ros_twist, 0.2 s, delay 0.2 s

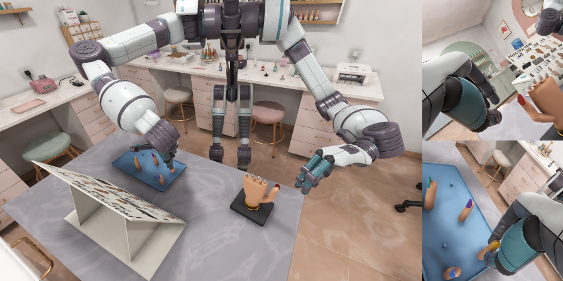R 567 -228 69, 0 0 -100, -97 -24 0, 3, tips 21 41 152, 24 73 155, 9 55 86. L 748 240 194, 36 -57 -74, -40 63 -67, 11, tips 22 -42 153, 30 -73 155, 6 -73 155. Base. Camera 1125 47 646, -77 -13 -62, -13 99 -6

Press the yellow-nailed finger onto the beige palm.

right_twist: {linear: {x: -0.001, y: -0.002, z: 0.006}, angular: {x: 0.00, y: 0.00, z: 0.00}}
right_gripper: {position: 0.000}
right_thumb: {thumb_x: 0.000, thumb_y: 0.000, thumb_z: 0.000}
right_index: {index_x: 0.000, index_y: 0.000, index_z: 0.000}
right_middle: {middle_x: 0.000, middle_y: 0.000, middle_z: -0.013}
left_twist: {linear: {x: 0.000, y: 0.000, z: 0.000}, angular: {x: 0.00, y: 0.00, z: 0.00}}
left_gripper: {position: 0.011}
left_thumb: {thumb_x: 0.000, thumb_y: 0.000, thumb_z: 0.000}
left_index: {index_x: 0.000, index_y: 0.000, index_z: 0.000}
left_middle: {middle_x: 0.000, middle_y: 0.000, middle_z: 0.000}
cmd_vel: {linear: {x: 0.000, y: 0.000}, angular: {z: 0.00}}
